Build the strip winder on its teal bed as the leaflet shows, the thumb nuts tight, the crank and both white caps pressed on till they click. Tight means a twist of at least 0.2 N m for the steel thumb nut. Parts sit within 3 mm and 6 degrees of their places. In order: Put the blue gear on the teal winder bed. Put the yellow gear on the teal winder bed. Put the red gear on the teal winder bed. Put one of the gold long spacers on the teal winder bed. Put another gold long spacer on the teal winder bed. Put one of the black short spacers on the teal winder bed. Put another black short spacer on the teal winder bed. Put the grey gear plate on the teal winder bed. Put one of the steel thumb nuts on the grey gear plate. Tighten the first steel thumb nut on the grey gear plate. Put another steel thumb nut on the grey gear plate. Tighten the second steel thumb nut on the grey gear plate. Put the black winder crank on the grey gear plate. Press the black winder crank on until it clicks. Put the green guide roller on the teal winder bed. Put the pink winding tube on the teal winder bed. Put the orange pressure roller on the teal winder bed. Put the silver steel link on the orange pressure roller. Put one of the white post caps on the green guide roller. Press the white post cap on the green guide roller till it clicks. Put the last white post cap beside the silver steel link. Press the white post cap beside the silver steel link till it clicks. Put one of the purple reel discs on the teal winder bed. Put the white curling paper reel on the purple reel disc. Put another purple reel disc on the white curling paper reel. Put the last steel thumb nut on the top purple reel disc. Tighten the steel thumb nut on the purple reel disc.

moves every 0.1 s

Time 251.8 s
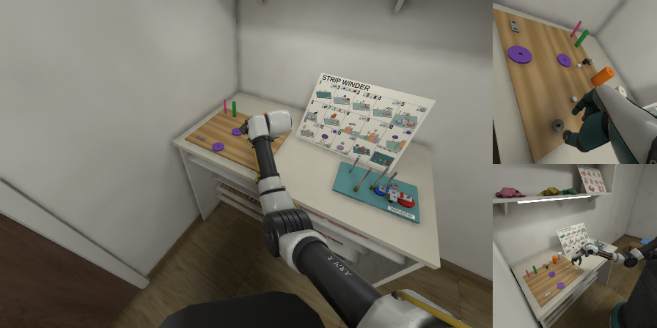C546 R516632397500600500486500599019t515524625i515570626m506544574r490540566l478539560e522606297 E492543

hold
hold
hold
hold
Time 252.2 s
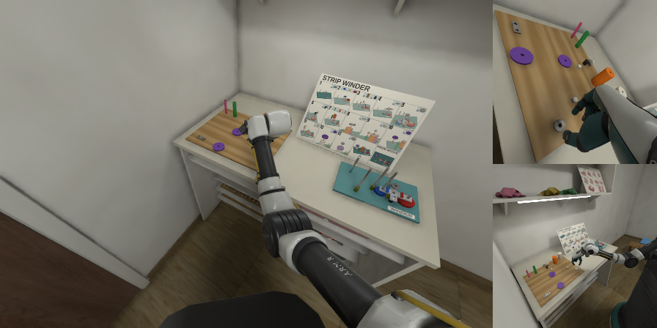C546 R516632397500600500486500599019t515524625i515570626m506544574r490540566l478539560e523607298 E492543

hold
R499500499t500499500i500501500
R497511499t500497500i500503500
R496523498
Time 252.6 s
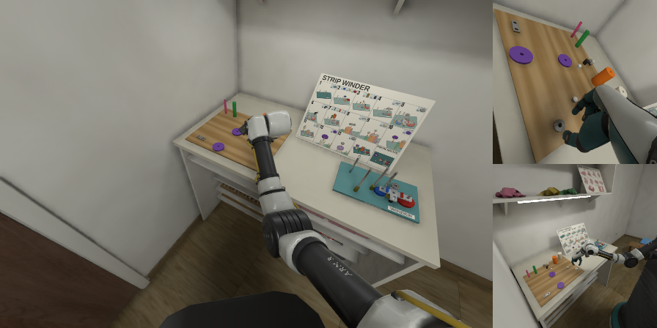C546 R516634397500600500486500599020t515523625i516571626m506544574r490540566l478539560e523607298 E492543

R497525498500499500500
R498518499
R499511500
R500508499
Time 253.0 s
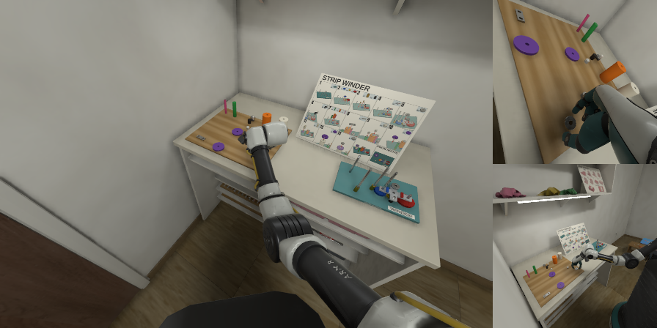C546 R515642397500600499485501599023t515521625i516573626m506544574r490540566l478539560e523609296 E492543

R500503499
hold
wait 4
R498498499
hold
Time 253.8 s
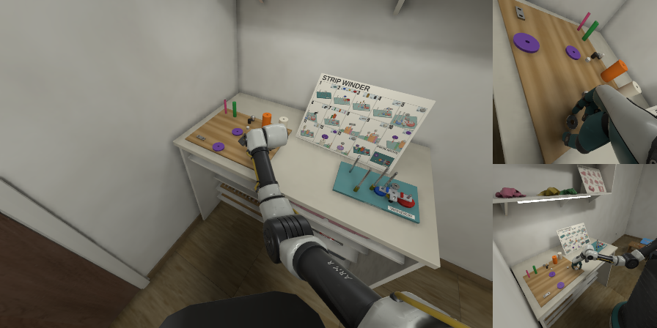C546 R515644397500600500485500599023t515521625i516573626m506544574r490540566l478539560e523609296 E492543

hold
hold
Rt500507500i500495500
hold
Ri500495500
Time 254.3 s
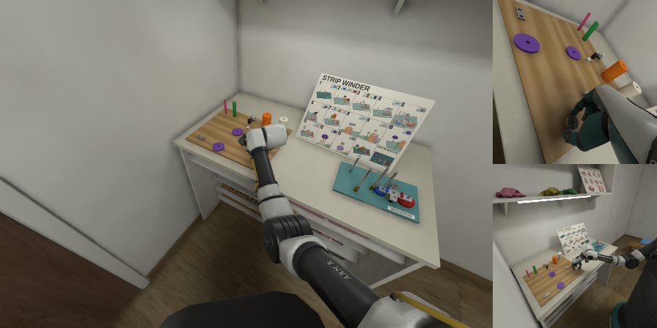C546 R515644397500600500485500599015t515526625i516569626m506544574r490540566l478539560e523609296 E492543

Rt500505500i500494500
Rt500505500i500494500
Rt500502500i500494500
Rt500504499i500496499l500500499
Rt500508497i500492497m500500497r500500497l501500498
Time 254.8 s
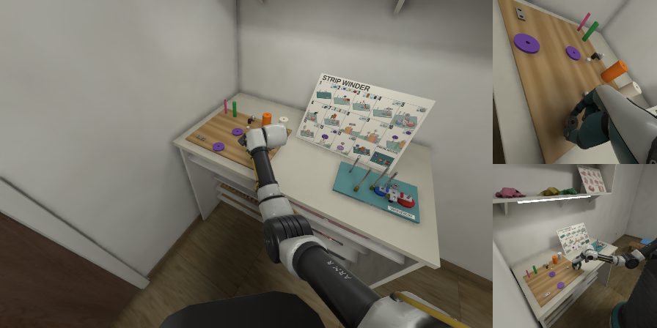C546 R515644397500600500485500599012t515528625i515566626m506544574r490540566l478539560e523609296 E492543

Rt501510497i501491497l501500497
Rt500512497i501489497m500500497
Rm500500497r500500497l501501497
Rm500500497
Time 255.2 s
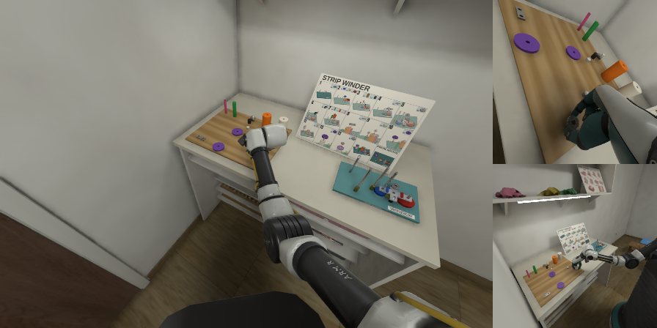C546 R515644397500600500485500599010t515529624i515565625m506544571r490540563l479539557e523609296 E492543

Ri502489497m500500497r500500497l501500498
R501489498t501512497m500500497r500501497l500500498
R503473498m500500497l500500498
R514463496m500500497r500501497l500500498
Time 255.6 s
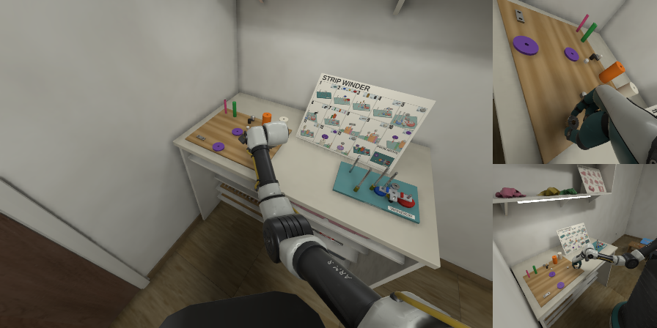C546 R516639397500600500485500599010t515530624i515565626m506544567r490540559l479540554e523609296 E492543

R530465492
R543472489500499500500m500500497r500501498l500501498
R548477487500498500500
R550479487500498500500
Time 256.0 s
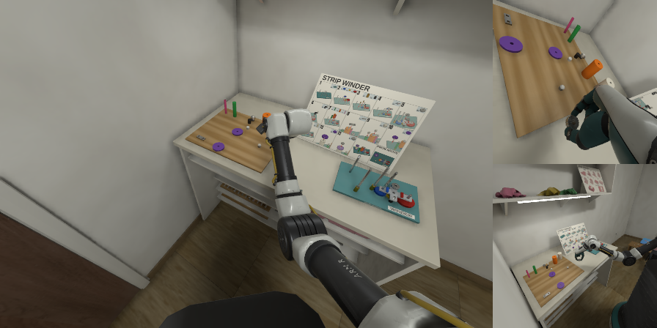C546 R532628393500600500484500599010t515530624i515565626m506544564r490541557l478540552e534611297 E492543

R550479487500498500500m500501499r500501499l500501499
R551478487
R550479487499499500500
R550479487499499500500
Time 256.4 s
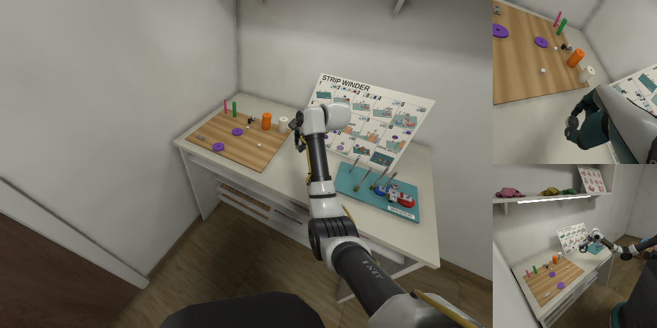C546 R553620388500600500482500598011t515530624i515565626m506545562r490542556l478541551e552611297 E492543

R550478487500498500500
R551478487
R551478487500499500500
R551479486500499500500
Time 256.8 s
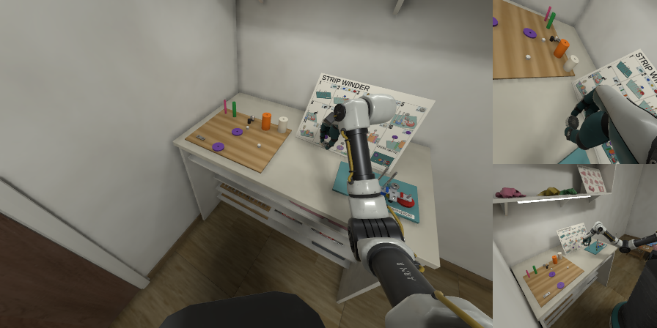C546 R574611383500600500480500598011t515530624i515565626m506545562r490542556l478541551e574606294 E492543

R551479486500498500500
R539483489
R520490495
R503496499
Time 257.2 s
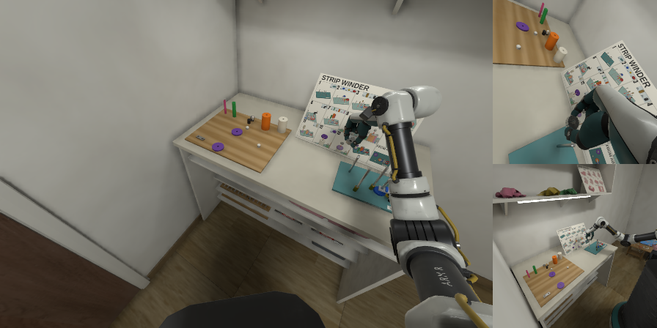C546 R590605380500600500478500598011t515530624i515565626m506545562r490542556l478541551e589599289 E492543

hold
Rt502511497r499501500
hold
R500498498 B500500499
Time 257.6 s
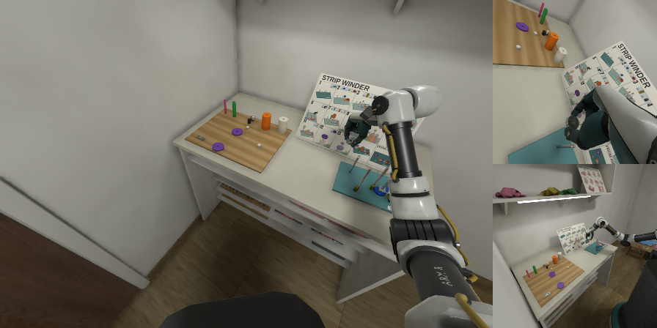C546 R590605380500600500478500598011t515530624i515565626m506545562r490543556l478541551e589599289 E492543

B501502491
B503505475
B504507457
B506510443
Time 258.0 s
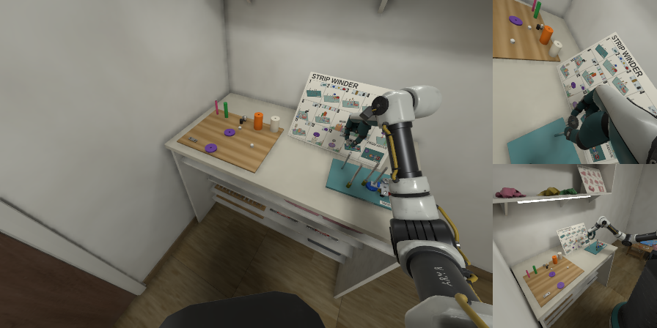C546 R590605379500600500478500598011t515530624i515565626m506545562r489543556l478541551e589599289 E492543

B507511435
B507512432
B507511435
B506510443
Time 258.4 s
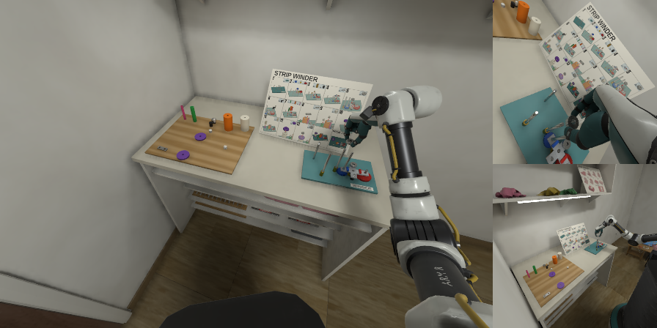C546 R590605380500600500478500598011t515530624i515565626m506545562r489543556l478541551e589599289 E492543

B504507458
B502504475
hold
hold
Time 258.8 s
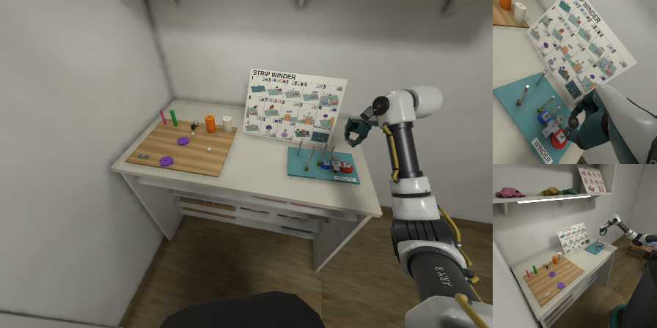C546 R590605380500600500478500598011t515530624i515565626m506545562r489543556l478541551e589599289 E492543

hold
hold
hold
R498514498
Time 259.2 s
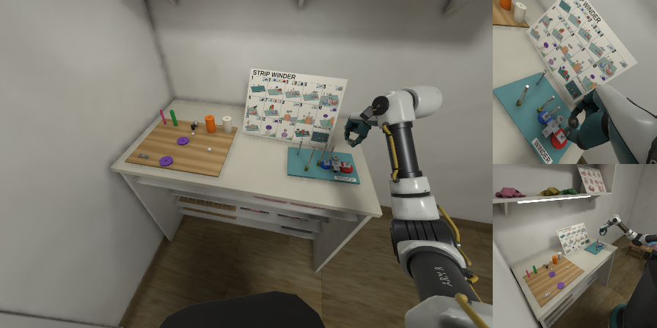C546 R590605380500600500478500598011t515530624i515565626m506545562r489543556l478541551e589599289 E492543

R498530498
R498541498
R499541499
R499543498
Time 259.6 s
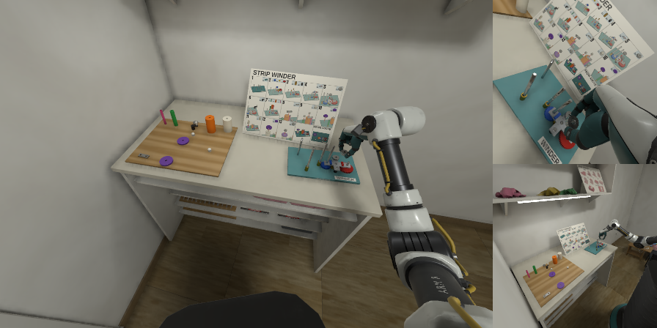C546 R590621380500600500478500598011t515530624i515565626m506545562r489543556l478541551e588605284 E492543

R499540498
R499525498
R499508499
hold
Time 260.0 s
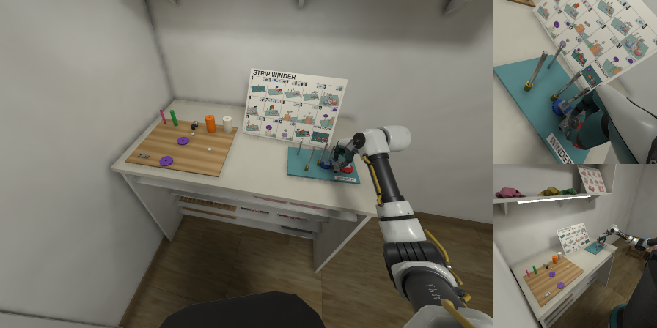C546 R590633379500600500478500598011t515530624i515565626m506545562r489543556l478541551e587609281 E492543

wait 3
R499497499
hold
R500497499
hold
hold
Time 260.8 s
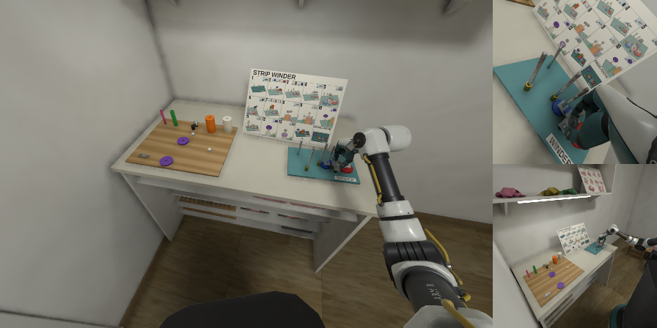C546 R590632379500600500478500598011t515530624i515565626m506545562r489543556l478541551e587609281 E492543

R499503499
R500509499
R499510499
R499506499
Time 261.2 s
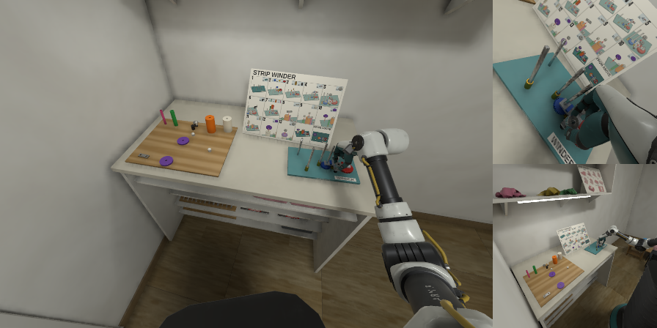C546 R590635379500600500478500598011t515530624i515565626m506545562r489543556l478541551e586610280 E492543

R499502499
R499500499
hold
hold
